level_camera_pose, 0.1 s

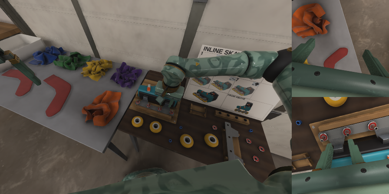R 98 429 286, 0 100 1, -94 0 35, 35. L -366 208 182, 0 100 0, -81 0 -59, 110. Base. Camera 1316, 0 80 61, 100 0 0
R525607322500600501406500535035 L409552296500600500419500441110 B500500500

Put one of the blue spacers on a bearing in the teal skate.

R541608317501600501406500535035
